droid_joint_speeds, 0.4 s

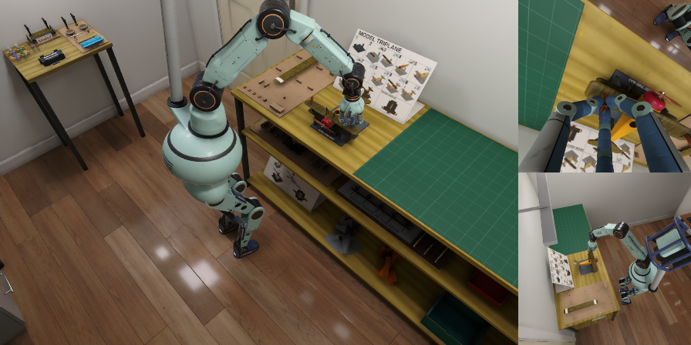R joints 36 30 96 17 42 -148, 453 -295 946, 16 4 -99, -19 98 0, 5, tips 0 -10 147, 9 5 146, -9 6 146. Torso joints 277. Base. Camera -410 -1110 2016, 30 57 -77, 86 -51 -4

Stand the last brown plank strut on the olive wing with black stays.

[-0.16, 0.19, -0.40, -0.53, 0.46, 0.54, 1.00, 0.000, 0.000, 0.000, 0.000, 0.000, 0.000, 0.000, 0.000, 0.000, 0.000, 0.000, 0.000, 0.000]
